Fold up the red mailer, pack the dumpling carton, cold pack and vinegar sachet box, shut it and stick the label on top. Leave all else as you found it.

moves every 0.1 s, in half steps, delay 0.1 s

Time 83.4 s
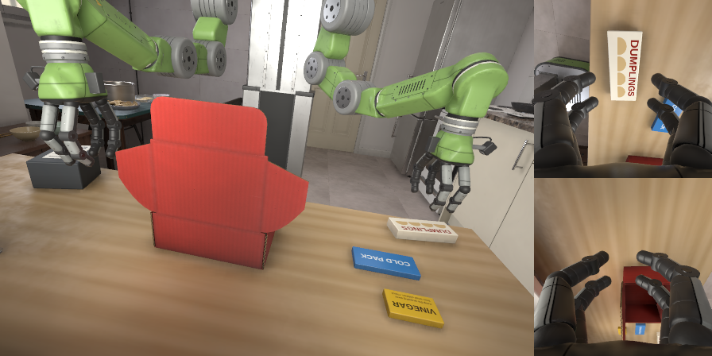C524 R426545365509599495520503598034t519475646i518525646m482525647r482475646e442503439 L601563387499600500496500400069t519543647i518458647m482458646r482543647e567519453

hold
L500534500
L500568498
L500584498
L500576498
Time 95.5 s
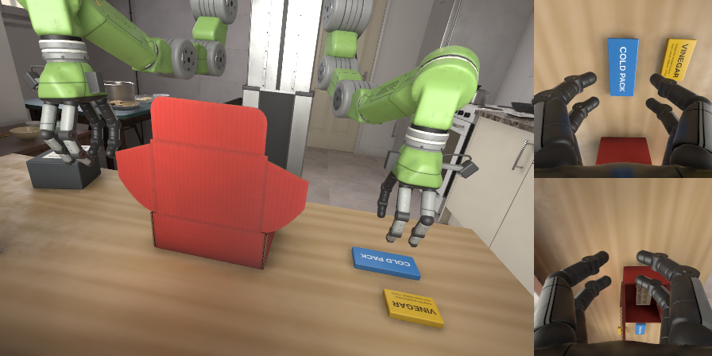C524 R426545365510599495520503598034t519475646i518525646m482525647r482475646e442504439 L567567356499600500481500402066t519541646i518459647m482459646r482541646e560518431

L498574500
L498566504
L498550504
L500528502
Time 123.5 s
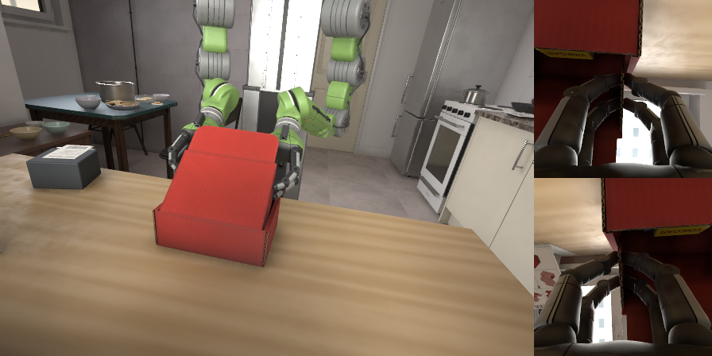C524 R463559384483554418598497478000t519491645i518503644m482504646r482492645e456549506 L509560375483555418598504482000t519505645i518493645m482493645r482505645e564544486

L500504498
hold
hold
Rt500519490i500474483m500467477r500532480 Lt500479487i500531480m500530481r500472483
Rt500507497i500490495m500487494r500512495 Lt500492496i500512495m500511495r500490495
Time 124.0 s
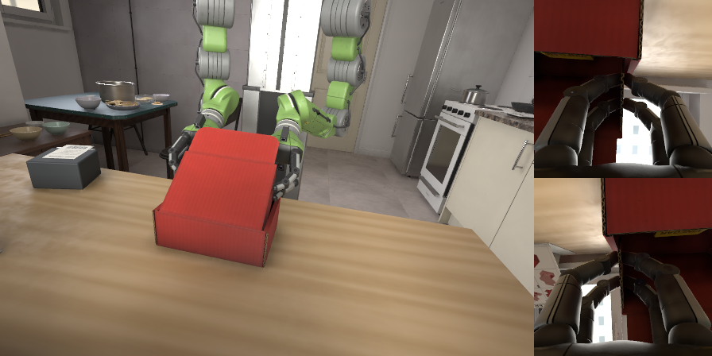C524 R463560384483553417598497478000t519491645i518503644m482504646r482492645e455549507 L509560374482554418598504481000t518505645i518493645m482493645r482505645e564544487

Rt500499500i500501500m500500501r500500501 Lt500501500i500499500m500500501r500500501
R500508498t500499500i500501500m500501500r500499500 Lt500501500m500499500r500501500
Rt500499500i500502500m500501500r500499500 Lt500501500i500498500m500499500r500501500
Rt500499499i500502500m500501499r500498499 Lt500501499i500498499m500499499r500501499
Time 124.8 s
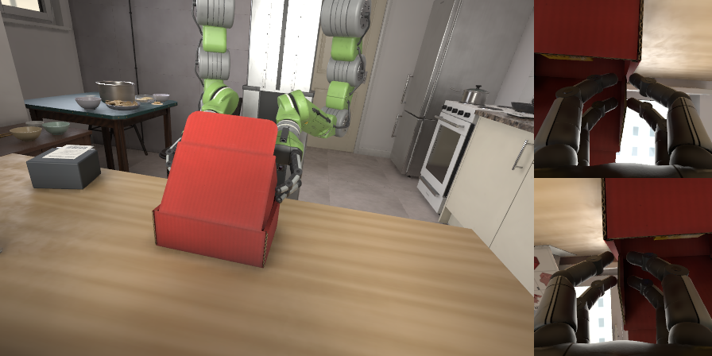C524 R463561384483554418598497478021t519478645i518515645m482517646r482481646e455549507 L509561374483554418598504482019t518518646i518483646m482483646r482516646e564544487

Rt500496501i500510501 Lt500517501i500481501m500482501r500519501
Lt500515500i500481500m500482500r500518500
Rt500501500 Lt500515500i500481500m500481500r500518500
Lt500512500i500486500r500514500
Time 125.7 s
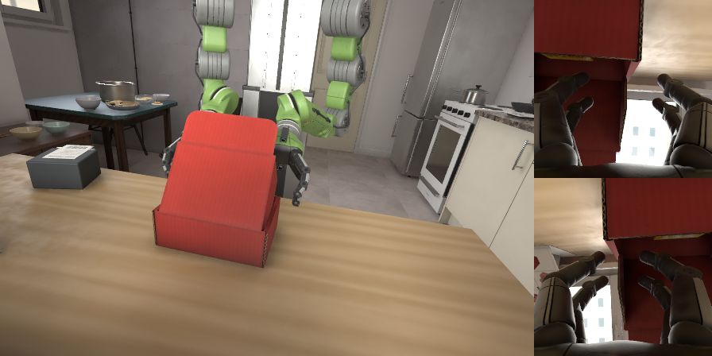C524 R463561384483554418598497478042t519471647i518528647m482528647r482471646e455549507 L509561374483554418598504482084t518550647i518450647m482450647r482550647e564544487

R507478532 L505480532
R513460561 L513462559
R516448581 L516450575
R516446583 L521450571502504498500
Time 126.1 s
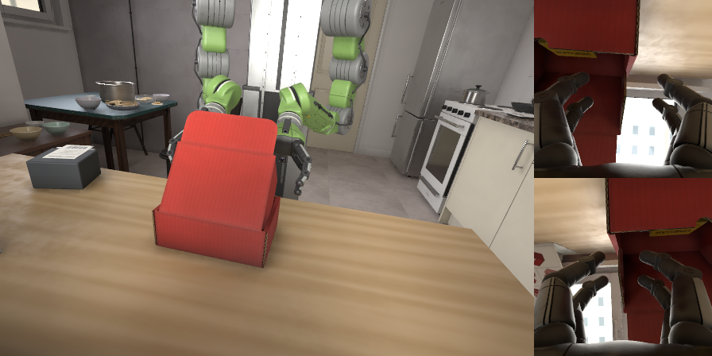C524 R464556391483554418598497478042t519471647i518528647m482528647r482471646e454548511 L511556382482555418598504482085t518550647i518450647m482450647r482550647e567543490

R518446581500500502500 L542460536505520486500
R519446573502498506500 L562474495509536476500
R520454549503490516500 L563484469509542476500
R523462523505484526500 L550490464509538478500
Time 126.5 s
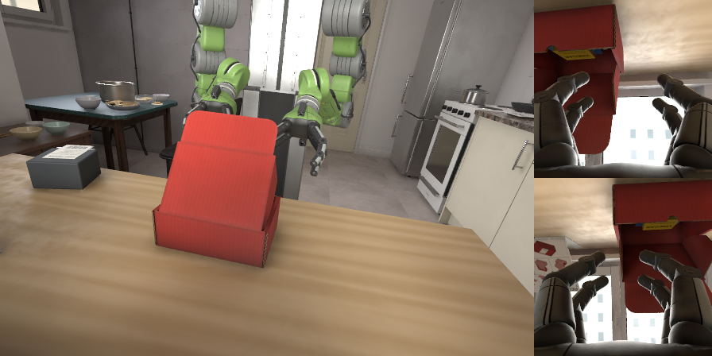C524 R468545408483554418598500480042t519471647i518529647m482529647r482471646e445545519 L520549387475560424594495465085t518550647i518450647m482450647r482550647e569539499

R527466511505482530500e499504480 L542496462507534478500e445534439
R532466502508478538500 L536498452509538476500e457550398
R538466492510470550500 L529496433511548471500e467534357
R543464480511464560500 L512498417514556465500
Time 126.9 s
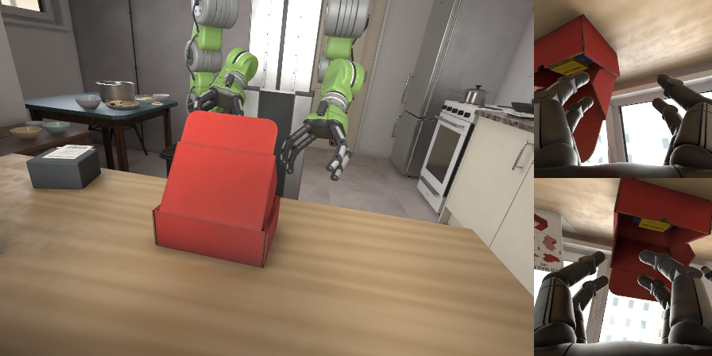C524 R474538410482553417597525495042t519471647i518529647m482529647r482471646e444545513 L528548378466569435579483441085t518550647i518450647m482450647r482550647e557544488

R545462476511460562500 L488498406514558463500
R545464476513460563500 L465498402514560463500
R543462478513460563500 L455496400514560463500
R541462478511460564500 L449498402512558463500
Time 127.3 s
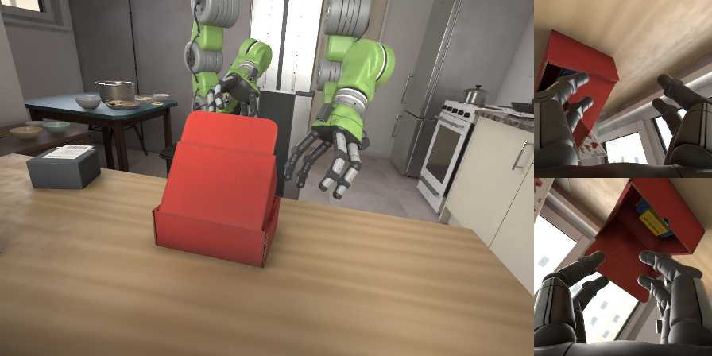C524 R483530404481552417574563523042t519471647i518529647m482529647r482471646e452546501 L525549359463583458542475413085t518550647i518450647m482450647r482550647e554541454

R541462480511460562500 L442504407512556463500
R543462480511462564500 L430512417510550467500
R543464480511462564500 L419524438507540476500
R535470484508468552500 L412534456503528482500
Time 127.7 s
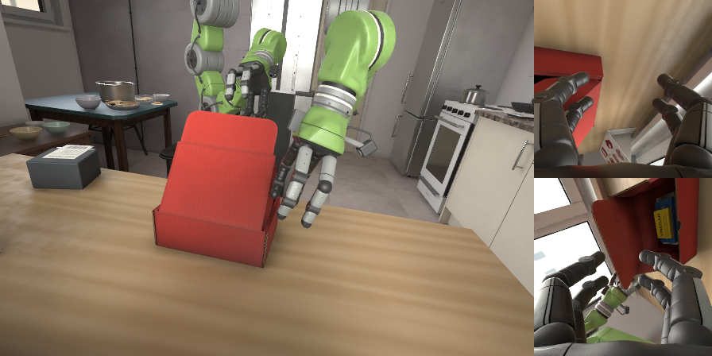C524 R492523400481551416531584544042t519471647i518529647m482529647r482471646e461544492 L512551341472594479501479402085t518550647i518450647m482450647r482550647e546525425

R520482493505480528500 L409540472501520488500
L407542480500514492500
L407544484500512492500
L423536488500510494500
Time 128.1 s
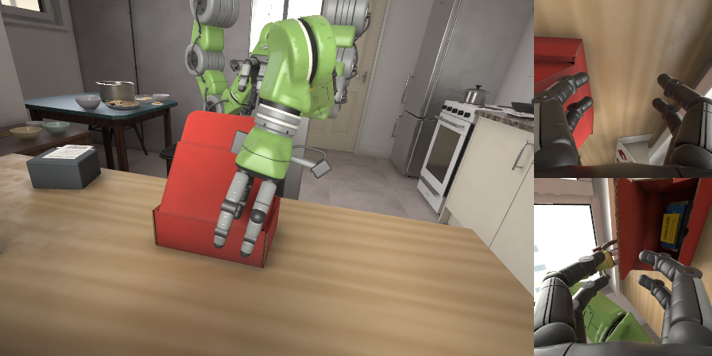C524 R495520398482551416510586550042t519471647i518529647m482529647r482471646e466542488 L494558335477596486486482403085t518550647i518450647m482450647r482550647e535516415

L458522494
hold
hold
hold
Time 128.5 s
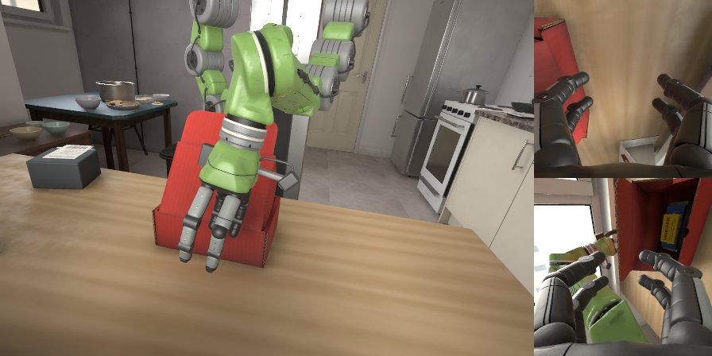C524 R495520398482551416510586549042t519471647i518529647m482529647r482471646e466542488 L486562333479597487482483403085t518550647i518450647m482450647r482550647e529512412

hold
L498500502
R498500500 L498502500
hold
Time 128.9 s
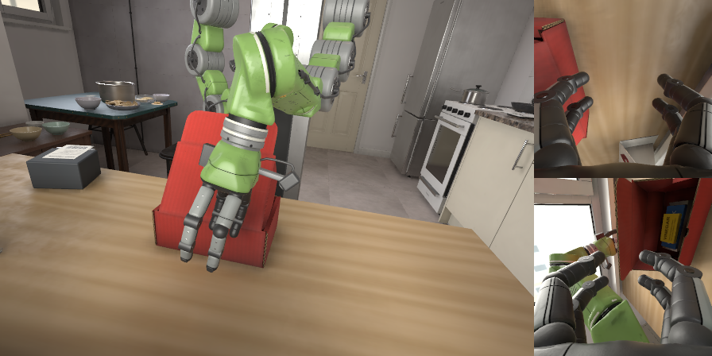C524 R495520398482551416510586549042t519471647i518529647m482529647r482471646e466542488 L486562333479597486482482403085t518550647i518450647m482450647r482550647e530512413

hold
hold
R495504476510500498500t500505500i500495500m500495500r500505500 L502508504
R490510450518498495500 L502520506
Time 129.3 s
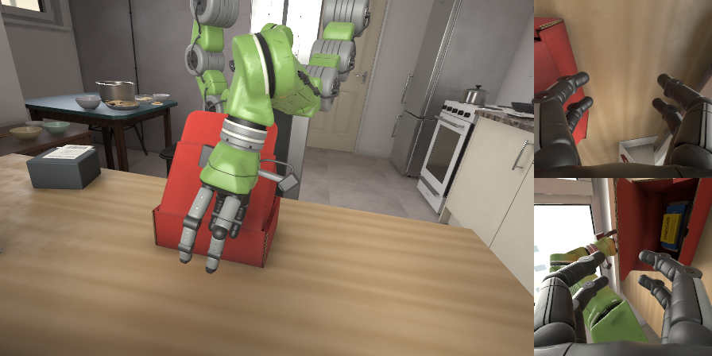C524 R495520397482551416510586550042t519471647i518528647m482528647r482471646e466542488 L486563333479597486482482403085t518550647i518450647m482450647r482550647e529512412

R487514445518498495500t500505500i500495500m500495500r500505500 L504528506500498500500
R490516458512498497500t500505500i500495500m500495500r500505500 L504526506
R493518474t500505500i500495500m500495500r500505500 L504518508
R495516486t500505500i500495500m500495500r500505500 L502508510
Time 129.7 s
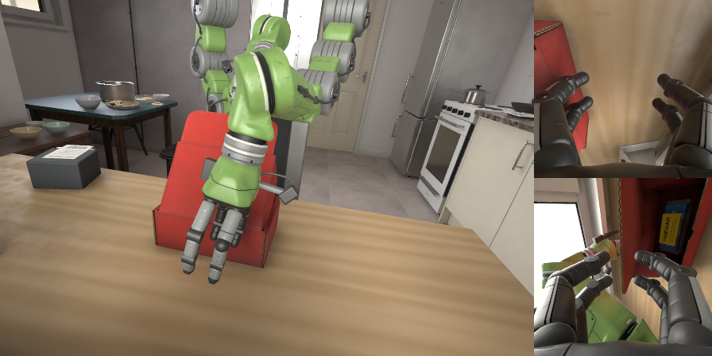C524 R493524387484561422512580559028t519478647i518522647m482522647r482478646e470540480 L487568334479597486483483403085t518550647i518450647m482450647r482550647e530514414

R498512496t500505500i500495500m500495500r500505500 L500502510
R500506502t500505500i500495500m500495500r500505500
R502504506t500505500i500495500m500495500r500505500
R502502508t500505500i500495500m500495500r500505500
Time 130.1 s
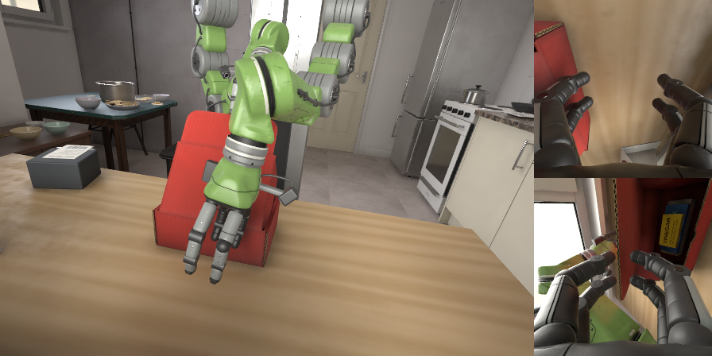C524 R493526386484560422512580559016t519484647i518516647m482516647r482484647e469541480 L487569335479597486483482403084t518550647i518450647m482450647r482550647e530516415

R500502508t500502500i500495500m500495500r500505500
R500504508t500499500i500495500m500495500r500505500
R502504508i500495500m500495500r500501500
R502506508i500495500m500495500 Li500498500
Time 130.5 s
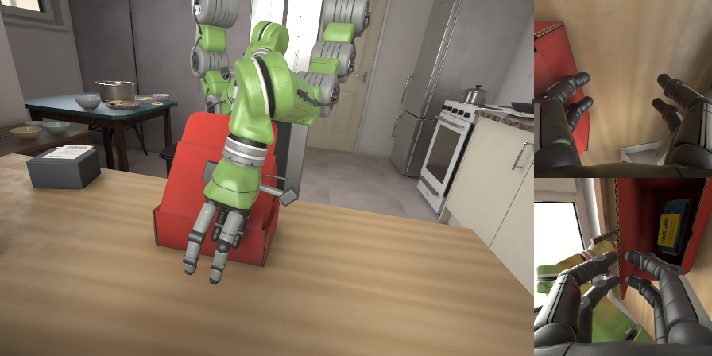C524 R493527387484560422512580559008t519486647i518510647m482510647r482488647e468541481 L487569335479597486483483403084t518550647i518450647m482450647r482550647e530516415

R503514516i500495500m500494500 Li500498499
R503522526t500512495i500485492m500485492r500518492
R505526528t500523488i500472481m500472481r500533481
R505524524t500529483i500464472m500464471r500542471
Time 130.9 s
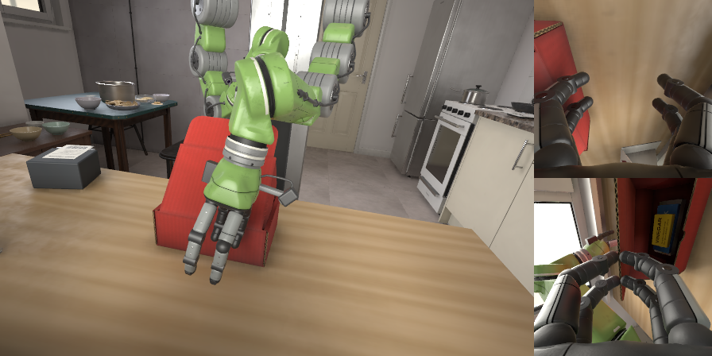C524 R493530390484560422512580559000t519489645i518503645m482503645r482489646e467542484 L487569335479597486483483403085t518550647i518449646m482450647r482550647e530516415

R505524522t500526484i500466473m500465473r500540472 Li500500501
R505526520
R505534522494500502500
R503544520486500503500t500525485 Li500501500
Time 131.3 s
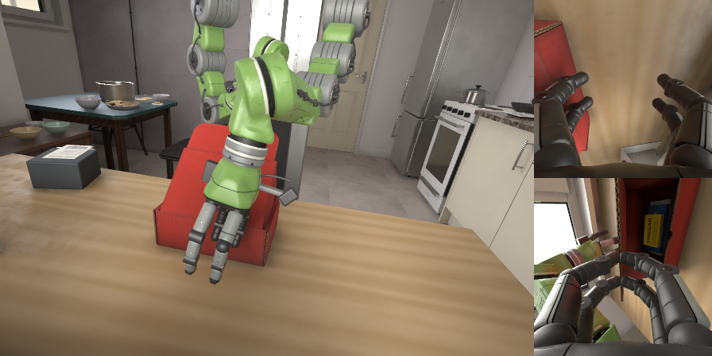C524 R494535395484560421512580558000t519491644i518503644m482503644r482491645e463544489 L487569335479597486483482403085t518550647i518449647m482450647r482550647e530516415

R503554516478500505500
R500558508474500505500
R500560500474500505500 Li500496499
R498558490476500505500 Li500493499m500496499
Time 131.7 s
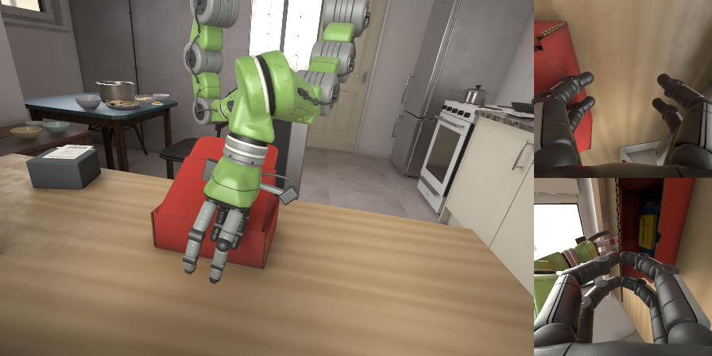C524 R495544398482546413509589545000t519491644i518503644m482503644r482491645e454546498 L487568334479597486483482403078t518550647i518456647m482454647r482550647e530515414

R497558478480500505500 Li500489499m500493499
R495556468486500505500 Li500484499m500490499
R492548460492500502500 Li500479498m500487499
R490542454 Li500474497m500485499
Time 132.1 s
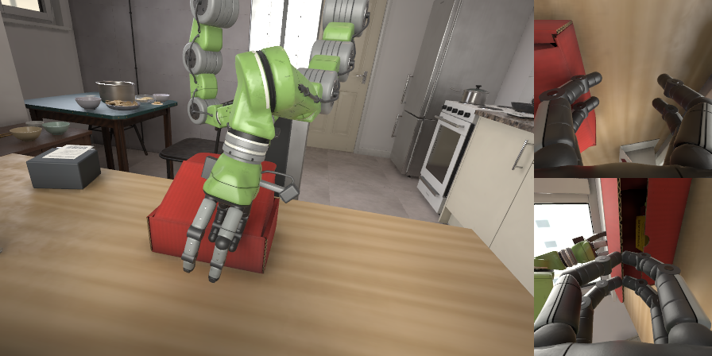C524 R494553396481533407507595532000t519493643i518506645m482506646r482491644e449547503 L487567334478596485482481403070t518551647i518465647m482458647r482550647e530514413

R490534456t500521487i500463472m500462470r500539474 Li500473496m500485498
R495520468t500519489i500466475m500467475r500533478 Li500480496m500491498
R497510486t500520488i500465473m500466473r500534477 L502502508498498500500i500486497m500495499
Rt500496504i500501502m500501502r500497504 Li500490498m500499500
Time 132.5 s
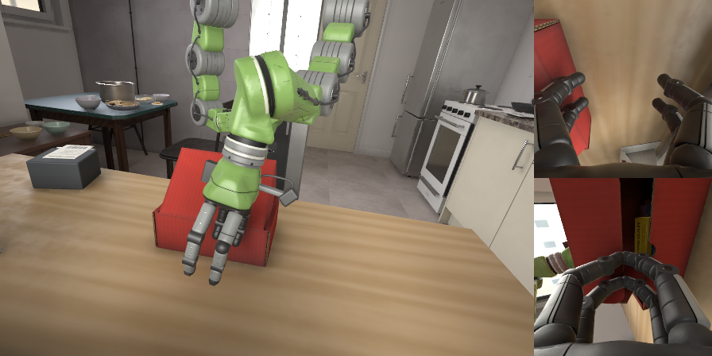C524 R493560388481533407506594532000t519496642i518504645m482503645r482496642e451548502 L487569334479597487483483403091t518550647i518444645m482443645r482550647e530515414

L500500506i500494499m500505501
Rt500498503r500499503 Li500496500m500507501
Rt500502501r500502501 Li500498500m500506501
Rt500497500i500505499m500504499r500495501 Li500500501
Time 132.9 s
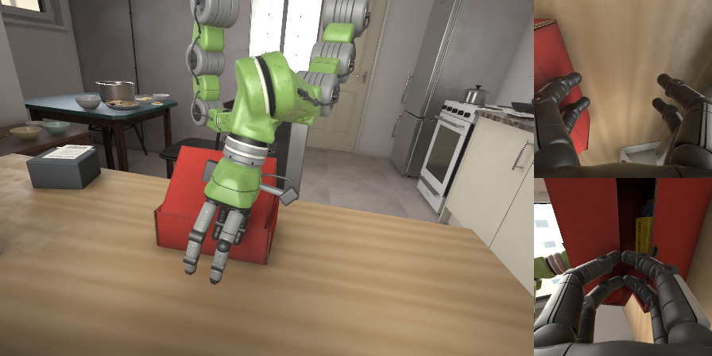C524 R493560388481533407506594532000t519492646i518506647m482507648r482494646e452548501 L487569335479597486483482403094t518550647i518441645m482447646r482550647e530515414

R502496508t499491500i500510499m500509499r500488501 Li500502501
R505494516t499486500i500515499m500514499r500480500 Li500504500m500501500
R505492522t500484500i500518500m500517500r500474500 Li500505500
R505490526t500483500i500519500m500519500r500471498 Li500505500
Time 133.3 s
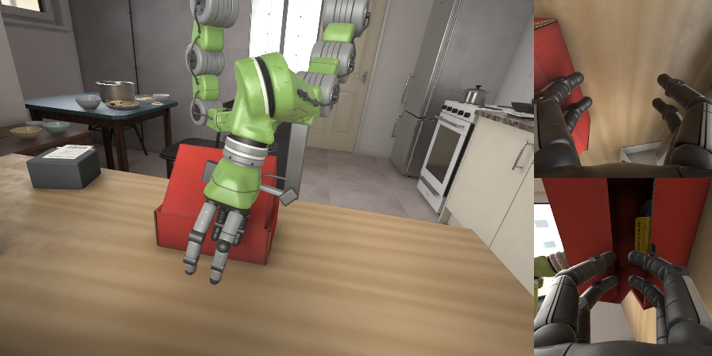C524 R493559390481533407506594532020t518481647i518517646m482517647r482481646e451548502 L487569335479597486483482403090t518550647i518444646m482449646r482550647e530516415

R508484538t500486500i500515500m500516500r500473498 Li500504501
R510480552t500491500r500484499 Li500503501
R513474559502500500500t500494500r500502501
R511468556508500498500r500510502
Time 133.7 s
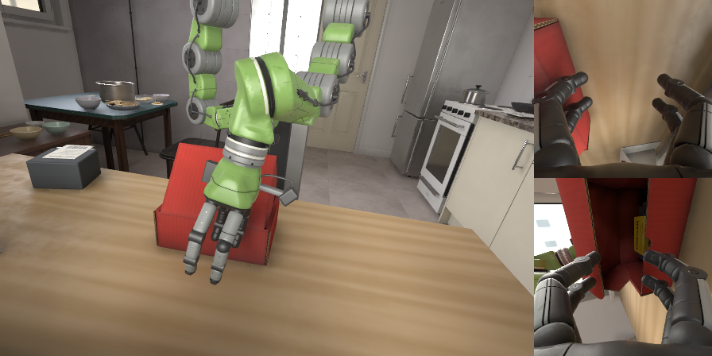C524 R495556398481533408506594532054t518465647i518534646m482535647r482453645e448547503 L487569335479597486483482403086t518550647i518448647m482449646r482550647e530516415

R507448532524502495500t500499500 Li500501500
R502428504540502492500t500501500
R499414482552502490500
R497412472556500489500r500501500
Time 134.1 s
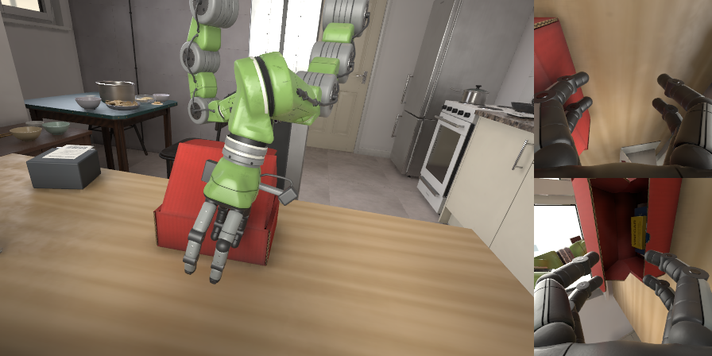C524 R496545403482551416510586550056t518464647i518535646m482536647r482463646e450546501 L487569335479597486483482403085t518551647i518449647m482449646r482550647e530516415

R497410468558500489500
R497414470554500489500
R499440482534498490500
R500476496514498495500
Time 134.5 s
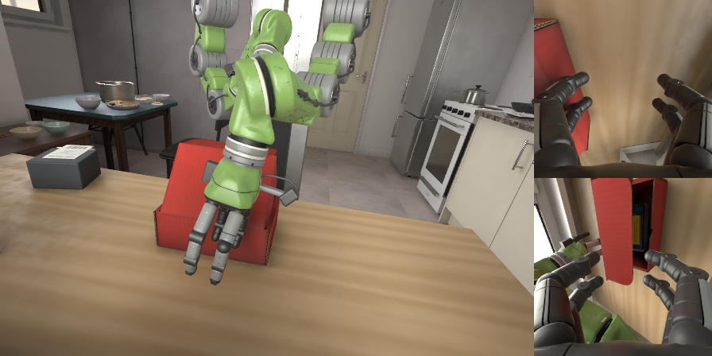C524 R495529397487579441516561578055t518464647i518535646m482536647r482464646e470537480 L487569335479597486483482403085t518551647i518449647m482449646r482550647e530516415

hold
hold
hold
hold
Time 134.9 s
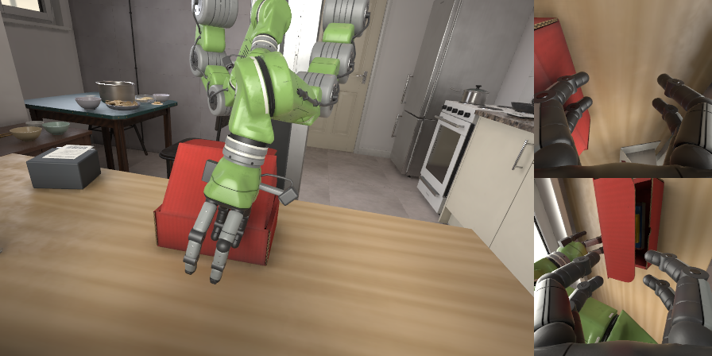C524 R495528397489581443516558580055t518464647i518535646m482536647r482464646e471533476 L487569335479597486483482403085t518551647i518449647m482449646r482550647e530516415

R494502466518498497500 L508498506500496500500
R487504431538496494500 L514498509500492500500
R482504413546496492500e506404406 L512500507e504510506
R484510421544496492500
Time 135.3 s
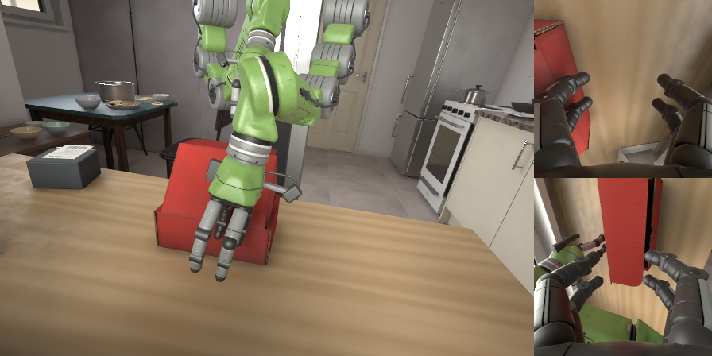C524 R493529388491590457516544589055t518464647i518535646m482536647r482464646e473527469 L489569336479597485487482403084t518551647i518450647m482449646r482550647e531517416

R488526449530498493500e493448444 Le500500498
R491542476514498495500e493496474
R496548496e494520502
R498544502e494524508 Le500494496
